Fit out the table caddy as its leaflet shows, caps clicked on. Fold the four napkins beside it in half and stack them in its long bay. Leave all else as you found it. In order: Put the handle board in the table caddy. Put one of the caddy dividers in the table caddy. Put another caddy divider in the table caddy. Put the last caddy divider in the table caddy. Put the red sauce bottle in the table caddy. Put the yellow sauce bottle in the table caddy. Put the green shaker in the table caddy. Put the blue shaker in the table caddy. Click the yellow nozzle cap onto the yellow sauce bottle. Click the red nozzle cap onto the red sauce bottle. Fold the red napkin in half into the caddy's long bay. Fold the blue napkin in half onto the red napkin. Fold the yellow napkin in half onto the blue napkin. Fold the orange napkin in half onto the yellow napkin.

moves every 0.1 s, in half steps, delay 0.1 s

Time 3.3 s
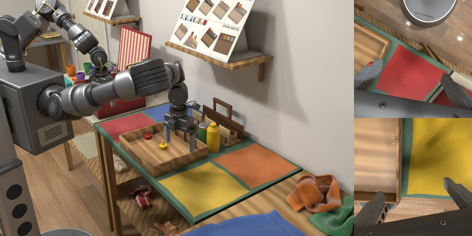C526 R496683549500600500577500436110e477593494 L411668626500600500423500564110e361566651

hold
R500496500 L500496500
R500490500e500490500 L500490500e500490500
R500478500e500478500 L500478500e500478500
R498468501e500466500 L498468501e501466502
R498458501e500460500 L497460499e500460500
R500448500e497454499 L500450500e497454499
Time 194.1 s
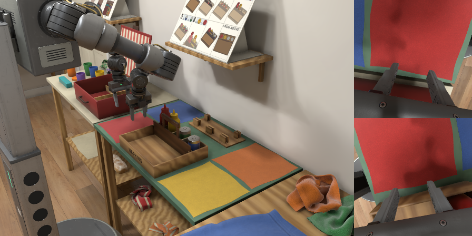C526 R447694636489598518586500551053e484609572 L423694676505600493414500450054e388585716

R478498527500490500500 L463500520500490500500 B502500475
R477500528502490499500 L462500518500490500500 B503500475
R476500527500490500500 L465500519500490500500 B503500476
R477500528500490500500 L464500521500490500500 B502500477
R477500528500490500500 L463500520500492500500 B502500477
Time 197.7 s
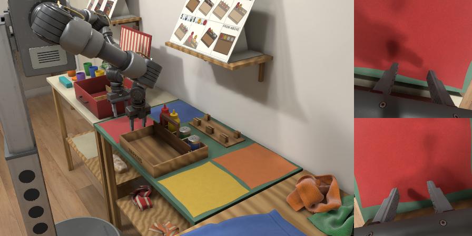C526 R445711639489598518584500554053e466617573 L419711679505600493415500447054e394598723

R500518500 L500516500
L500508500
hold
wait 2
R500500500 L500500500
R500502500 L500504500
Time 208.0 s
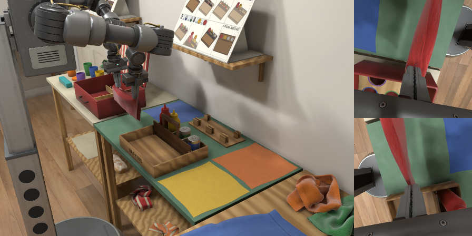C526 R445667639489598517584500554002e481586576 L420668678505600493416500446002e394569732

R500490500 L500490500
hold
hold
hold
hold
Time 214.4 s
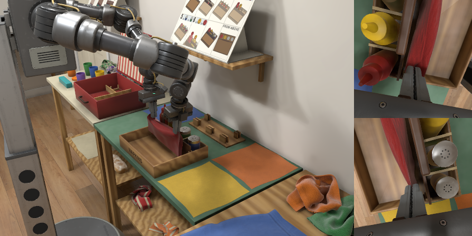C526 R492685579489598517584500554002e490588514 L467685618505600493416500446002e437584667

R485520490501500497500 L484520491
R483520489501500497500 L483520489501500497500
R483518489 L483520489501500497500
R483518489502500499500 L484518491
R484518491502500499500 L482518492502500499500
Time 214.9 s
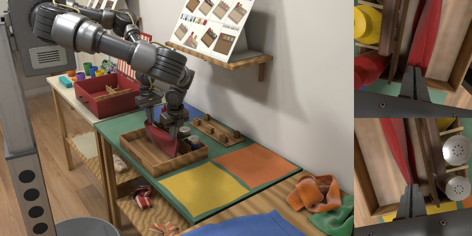C526 R488690577491598518584498554002e488592511 L463691615506600494416502446002e436589666

R484518491501500497500 L481518490504500498500
R483518489501500497500 L481518490
R482518487 L483518489501500497500
R483516489501500497500 L483518489
R483518489501500497500 L481518490
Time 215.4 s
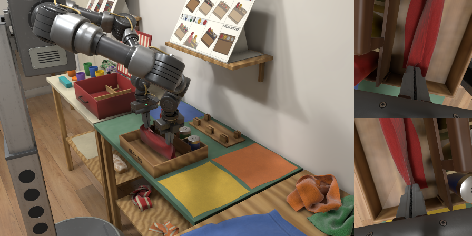C526 R484695574492598519584496554002e486595508 L459695613508600495416504446002e435593664

R483518489 L481516490502500499500
R482518487502500499500 L483516489
R482516487 L483518489503500496500e492524493
R483516489501500497500e494506489 L483518489e487530498
R483518489501500497500e494506489 L481518490e487528498
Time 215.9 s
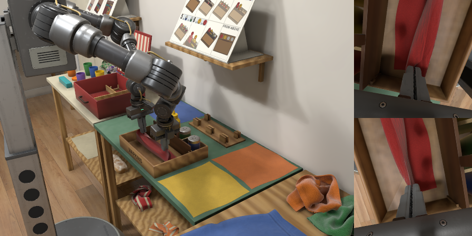C526 R479700571494598520584494554002e484598505 L454700609510599496416506446002e433598662

R481518490501500497500 L482516492502500499500e490522494
R483516489501500497500 L481516490
R482516487 L483518489501500497500
R482518487502500499500 L483518489501500497500
R483518489502500499500 L483518489
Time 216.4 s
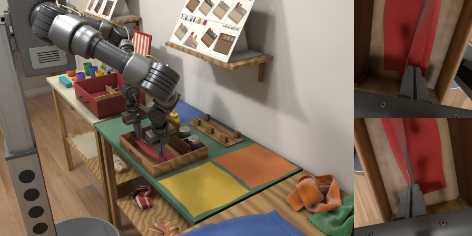C526 R474704568496598521584492554002e482601502 L450705607511599497416508446002e431603660

R485516490503500496500 L482518492502500499500e488524490
R485516490 L485516492504500498500e486528494
R487514493 L485514492e486526496
R490510494 L490510494
R494506497 L494506497
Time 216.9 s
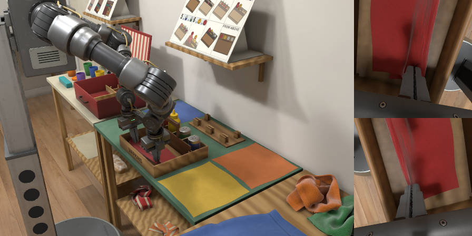C526 R471709565497597522584490554002e480604499 L446709604512599498416510446002e428609658

R496504497 L497504499
hold
L498500501
hold
R500498500
R503494501 L502496504
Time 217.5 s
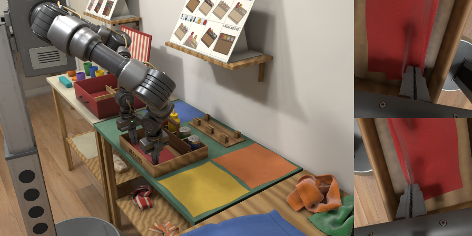C526 R470709565497597522584490554002e479604499 L445709604513599499416510446002e428609658

R506490503 L505490504
R510484506 L508484507
R511480508 L511480508
R514474509498500501500 L515474510498500501500
R516470509497500504500 L517470511
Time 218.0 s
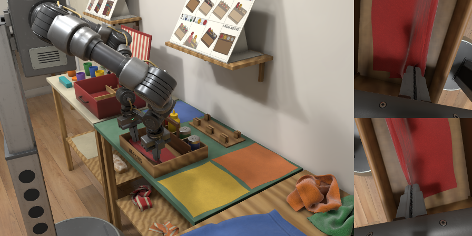C526 R472706566497597522584490554002e481601500 L447706605513599498416510446002e430606660

R518468513 L518468513499500503500
R518468513 L518468513499500503500
R520468512498500501500 L517470511497500504500
R520470512497500504500 L518470513
R521472514 L519472515499500503500
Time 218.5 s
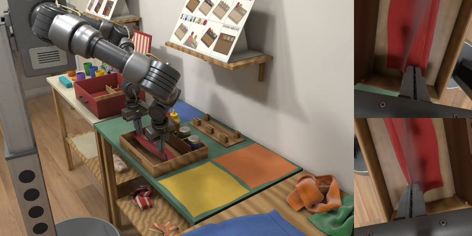C526 R477698569495598521584493554002e484596502 L452698608510599496416507446002e432600664

R522474516497500504500 L523472517499500503500
R524474515e515476519 L522474516499500503500
R524474515496500502500 L524474515499500503500
R524472515 L524474515497500504500
R521474514497500504500 L522474516497500504500
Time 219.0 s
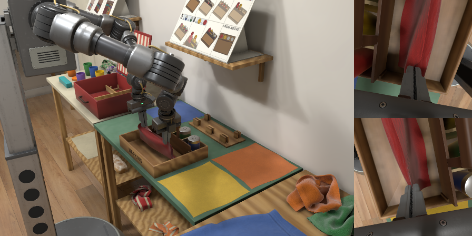C526 R483691573492598519584496554002e488591507 L458691612508600495416504446002e434594667

R524474515 L523474517499500503500
R525476516499500503500 L525476516499500503500
R526478518 L527478517499500503500
R527480517498500501500 L526482518499500503500
R526484515 L523486517
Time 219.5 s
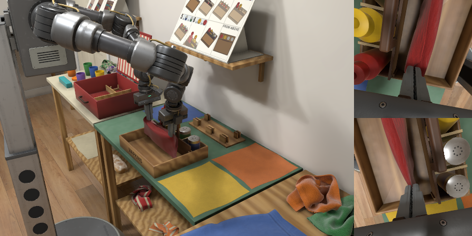C526 R489685577490598518584498554002e490587512 L464685616505600494416501446002e435589669

R523488513498500501500 L521486514
R515490510498500501500 L516490509498500501500
R511494508 L511494508
hold
hold
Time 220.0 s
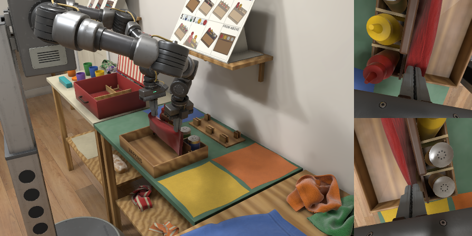C526 R494682580489598517584500554002e491586515 L469682619505600493416500446002e436587670

L500500500
hold
hold
hold
hold
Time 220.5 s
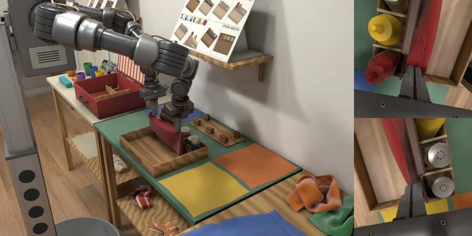C526 R494682580489598517584500554002e491586515 L469682619505600493416500446002e436587670

hold
hold
hold
hold
hold
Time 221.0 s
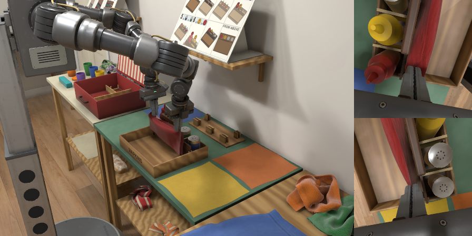C526 R494682580489598517584500554002e491586515 L469682619505600493416500446002e436587670

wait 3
R502500499 L500502500502500499500
R502504499501500497500 L501504502504500498500
R500508500504500495500 L501508502504500495500
R500512500505500493500 L500512500505500493500
R500514500506500490500 L497514499506500490500
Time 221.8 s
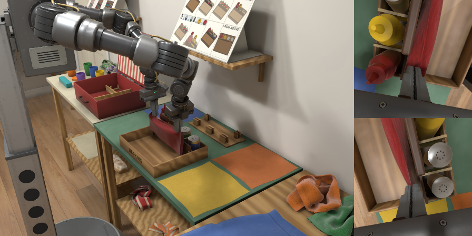C526 R494683580491598519584497554002e490587513 L469683619507600495416503446002e436588669

R499516498506500490500 L497516499506500490500
R496516497508500489500 L495516498506500490500
R494516497508500489500 L494516497506500490500
R492516493508500489500 L491516496507500487500
R489516492508500489500 L488516495507500487500
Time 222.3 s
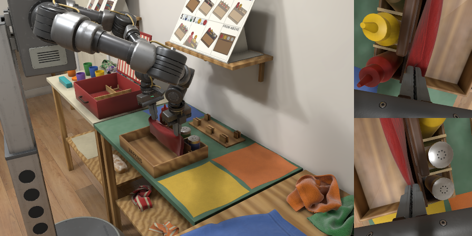C526 R493688580500597525583486553002e488591508 L468688619516599500417513446002e435591668

R490516494507500487500 L488518495507500487500
R490516494505500488500 L490516494506500490500
R490516494506500490500 L490516494506500490500
R488518490508500489500 L490516494506500490500
R488518490508500489500 L487518493507502487500
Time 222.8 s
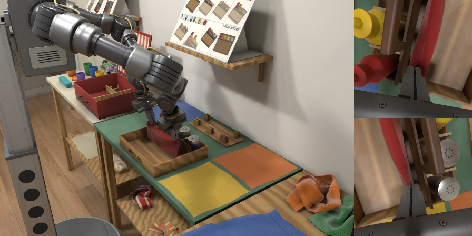C526 R490692578509595530581475552002e484595502 L466692617526596505419525447002e434595665

R486516491507500487500 L486516491507502487500
R486516491505500488500e487512480 L485516492507500487500
R486516491505500488500 L485516492506500490500
R487516493506500490500 L486516491504500491500
R489512492505500493500 L490512494504500491500e489526492
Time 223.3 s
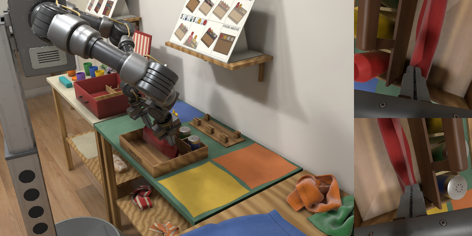C526 R487696576519592535578464551002e480599496 L462696615536593510421536450002e433600661

R492510493503502494500 L491510496503500494500e487528498
R495506496 L495506498503500496500e488524499
R497504499501500497500 L496504500
R500500500
hold
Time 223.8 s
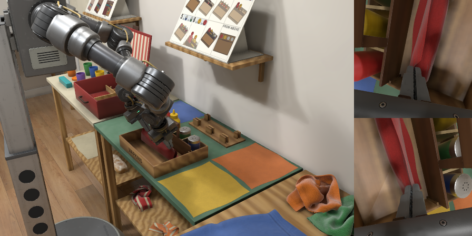C526 R486698575523590538577460550002e478601494 L460698614540591512423540450002e431605661

L500500500
hold
L500500500502500499500
R497500499501500497500 L497500499501500497500
R496502497 L495502498501500497500
R493506495503500496500 L492506498503500496500
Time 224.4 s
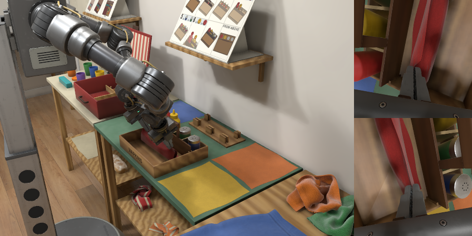C526 R485699575523589538577459549002e478602494 L460698614541591512423541451002e430605660

R490506494504500495500 L490508494503500494500
R486508491505500493500 L487508493505500493500
R486508491504500491500 L486508491505500493500e486526487
R486510491504500491500 L486510491505500493500e481532490
R486510491504500491500 L485510492504500491500e481532490
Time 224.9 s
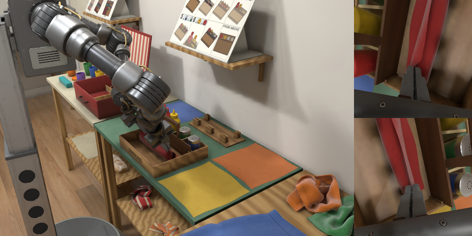C526 R483700573528587541574453548002e474605490 L458700612545588515426547452002e428610657

R485512490506500490500 L485510492506500490500e482530487
R485512490507502492500 L485512492506500490500e481530485
R485514490505502493500 L486514491504500491500e479530486
R486514491504500491500 L485516490505500493500e480530488
R486516491504500491500 L486516491505500493500e480528488
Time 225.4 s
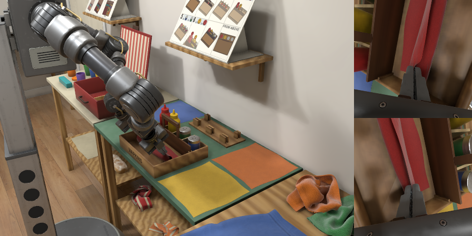C526 R479704571534583545571446545002e469609487 L454704609552583518430554454002e423618654

R486516491504500491500 L486516491504500491500e480524488
R486516491505500493500 L487516493504500491500e482522492
R489512492505500493500 L488512495503500494500e485520492
R493510495 L491510496503502496500e487516498
R496506497501500497500 L495508498503500496500e489512501
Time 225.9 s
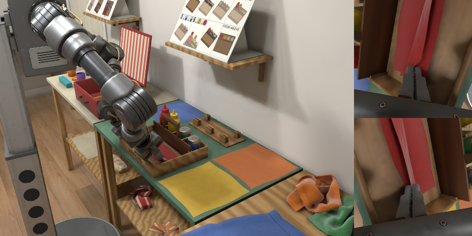C526 R476708568540578548567439543002e465614485 L451707607558579521433560457002e419623652

R497504499
hold
hold
hold
R502498499500502500510 L500498500499500503510
R500496500500502500514 L500498500499500503514
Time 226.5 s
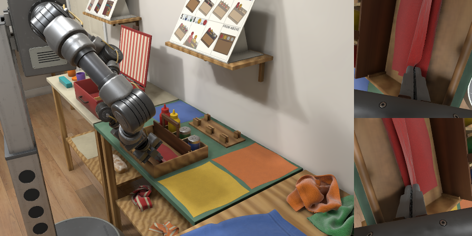C526 R475708568540578548566439543002e464614486 L450708607559578522434562457002e418624652

R500496500498500501500
L498498501498500501500
R501498502
hold
hold
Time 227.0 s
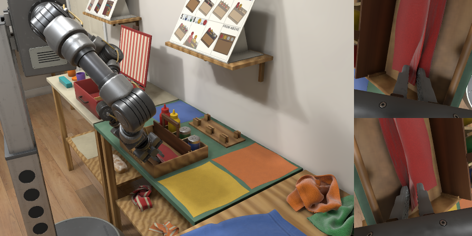C526 R475708568540578548567440543016e465614486 L450708607557579521433560456016e418623653

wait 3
R498500501499500503500 L500500500499500503500
R497500499497500504500 L499500498
R498498496497500506500 L497498499497500504500
R496498497497500506500 L495498498495500507500
R496498497495500507500 L494498497494500510500
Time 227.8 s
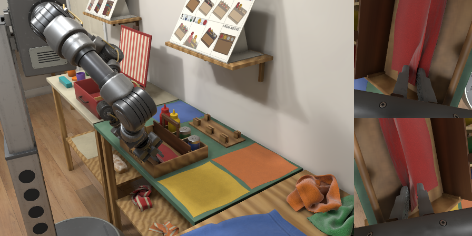C526 R475708568537580546569443544016e466612485 L450708607555581520431558456016e418623654

R492500498494500510500 L493500495494500510500
R493500495492500511500 L493500495494500510500
R493498495492500511500 L494498497492500511500
R493498495492500511500 L492498498492500511500
R493498495493500513500 L493498495492500511500
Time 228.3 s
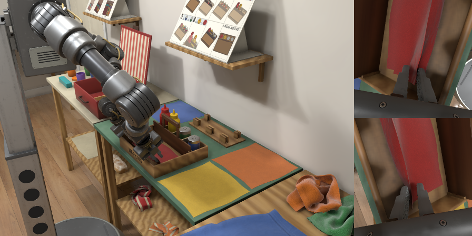C526 R473707567530586542573451547016e469609486 L448707606548587515426548453016e419622657

R494500497493500513500 L493500495492500511500
R493498495492500511500 L494498497494500510500
R492498498492500511500 L494498497494500510500
R491498496494500510500 L493498495492500511500
R492496498494500510500 L491496496492500511500
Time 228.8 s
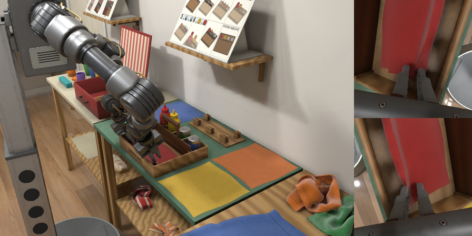C526 R471707566521591536578462550016e472607488 L446707605539592509422538450016e419621659

R494494497492500511500 L494492497492500511500
R495492498492500511500 L494492497494500510500
R494492497492500511500 L494494497494500510500
R492492498493500513500 L494494497493500513500
R494490497492500511500e518486517 L494490497493500513500
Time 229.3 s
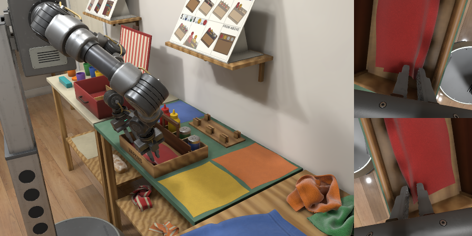C526 R470706565513595530581473552016e475604491 L445706604530595503419528448016e420620662

R495486496492500511500e520482516 L494484497492500511500
R495480496494500510500 L494480497494500510500
R495472496492500511500 L496474497494500510500
R494468497492500511500 L495468496494500510500
R498466501494500510500 L497466499494500510500e516474509
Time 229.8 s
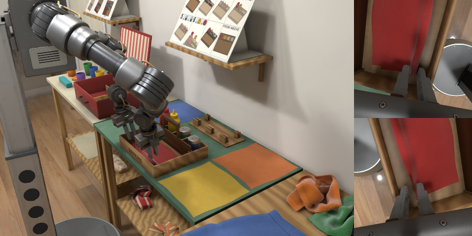C526 R468700564503597524583484553016e480599494 L443700603521598498417516447016e421618664

R502468504496500509500 L501468502496500509500e526462507
R505468504496500509500 L506468503498500508500e531454504
R507466505497500506500 L506466503498500508500e532450501
R507466505497500506500 L507466505498500510500e530448502
R507466505497500506500 L507466505499500507500e529448498
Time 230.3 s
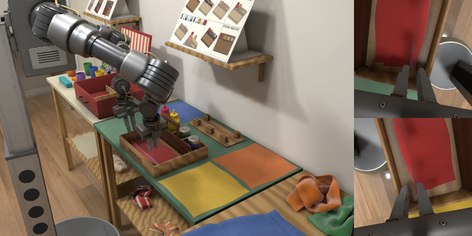C526 R469692564496598521584492553016e483593496 L444692603513599494416508446016e429606665

R506468506497498506500 L507468505499500507500e527448499
R506468508497498506500 L507468505498500508500e525448500
R507472505497500506500 L507470505498500508500e519456501
R506474503498500505500 L506474503499500507500e514464501
R505480502 L504482503e511470499
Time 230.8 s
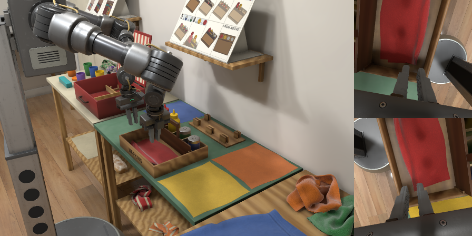C526 R471684566491598518584498554016e486588499 L446684604506600493416502446016e434594666

R503488501499500503500 L503488501499500503500e509476500
R501494502 L500492500
hold
hold
hold
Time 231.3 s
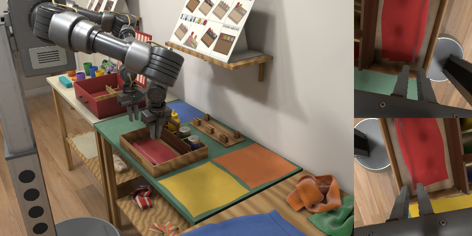C526 R472681566489598517584500554016e487587499 L446681605504600493416500446016e436591666

R501504502 L503506501
R503512505 L506514503
R504522512 L510522506
R507528517 L514530509
R508536523 L516536509
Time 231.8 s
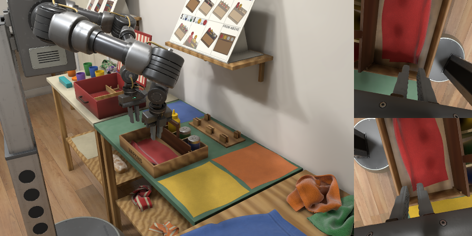C526 R472684567489598517584500554016e487589502 L448685605504600493416500446016e435593666

R510540524 L517542511
R509544525 L519544510
R510544524 L520544512
R510544524 L519542510
R510542524 L518544508
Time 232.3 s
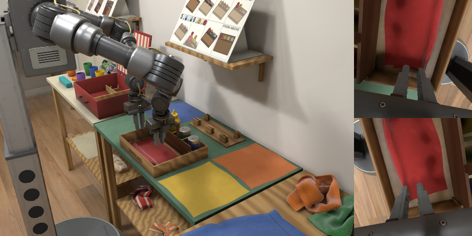C526 R475695574489598517584500554016e486597510 L453696608504600493416499446016e433599664

R508544519e498522530 L513546507
R504546512 L507546505
R503542505 L505542504
R501536502 L503536501
R500530500 L500526500
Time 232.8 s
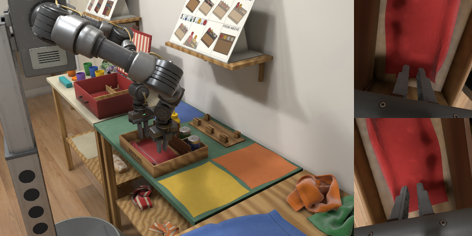C526 R476707577489598517584500554016e485603515 L456707610504600493416500446016e430605661

R500520500 L499518498
L500510500
hold
R500500500
hold
